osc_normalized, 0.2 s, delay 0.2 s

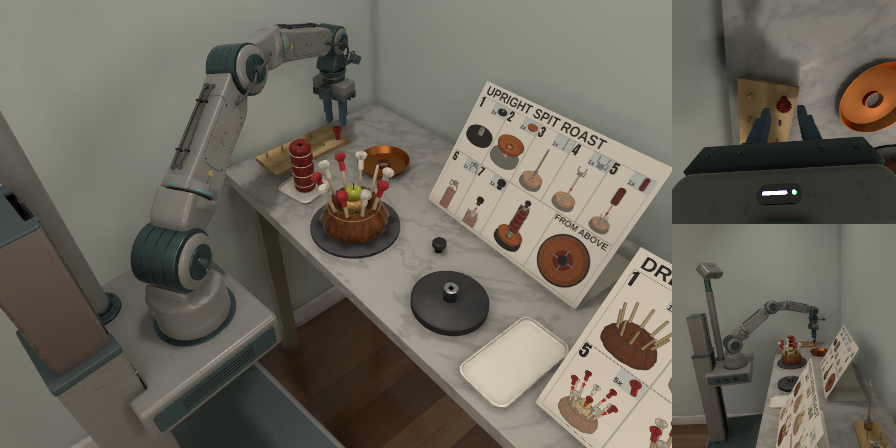R 683 225 78, -1 0 -100, 12 -99 0, 38. Base. Camera -141 -687 786, 49 56 -67, 71 -70 -7

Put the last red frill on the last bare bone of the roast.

[0.001, 0.001, -0.003, 0.000, 0.000, 0.000, 0.32, 0.000, 0.000, 0.000]
